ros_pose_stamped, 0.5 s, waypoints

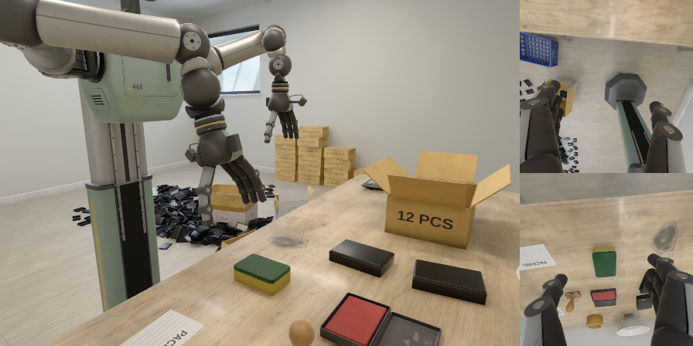R 630 -198 139, 27 4 -96, -1 100 4, 120, tips 0 -69 145, 23 68 147, 0 68 147, -23 67 147. L 428 286 218, 0 0 -100, 0 -100 0, 126, tips 0 76 145, 23 -74 147, 0 -74 147, -23 -74 147. Camera 1036 -655 340, -58 78 -22, 81 59 -1
right_pose: {position: {x: 0.6296, y: -0.1983, z: 0.1394}, orientation: {x: 0.000, y: 0.991, z: 0.020, w: 0.135}}
right_gripper: {position: 0.1196}
right_thumb: {thumb_x: 0.0000, thumb_y: -0.0693, thumb_z: 0.1451}
right_index: {index_x: 0.0230, index_y: 0.0676, index_z: 0.1468}
right_middle: {middle_x: 0.0000, middle_y: 0.0679, middle_z: 0.1466}
right_ring: {ring_x: -0.0230, ring_y: 0.0673, ring_z: 0.1469}
left_pose: {position: {x: 0.4278, y: 0.2862, z: 0.2177}, orientation: {x: 1.000, y: 0.000, z: -0.001, w: 0.002}}
left_gripper: {position: 0.1261}
left_thumb: {thumb_x: 0.0000, thumb_y: 0.0757, thumb_z: 0.1449}
left_index: {index_x: 0.0230, index_y: -0.0741, index_z: 0.1465}
left_middle: {middle_x: 0.0000, middle_y: -0.0741, middle_z: 0.1465}
left_ring: {ring_x: -0.0230, ring_y: -0.0741, ring_z: 0.1465}

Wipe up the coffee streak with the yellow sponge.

finished: true
